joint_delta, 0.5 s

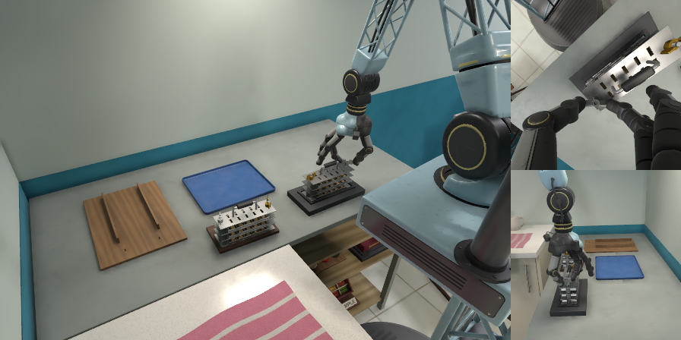R joints 19 30 4 135 -9 16 -49, 488 -117 950, -1 0 -100, 74 68 -1, 33, tips 0 -30 176, 30 95 176, 0 27 178, -30 94 176. Torso joints 609. Base. Camera -162 745 1590, 67 -49 -56, -58 -82 1

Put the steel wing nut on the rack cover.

R498507498499499494501485t500507498i500500500m500489497r500500500 B500500500
